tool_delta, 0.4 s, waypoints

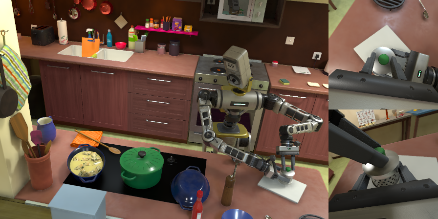R 744 1086 1349, 94 31 -17, -18 0 -98, 68. L 745 1034 1351, 4 80 -60, -100 3 -3, 40. Base. Camera 1131, 3 46 89, 100 -6 0

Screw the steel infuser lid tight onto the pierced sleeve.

R500500500500500500482 L500500501502510491470 B500500500
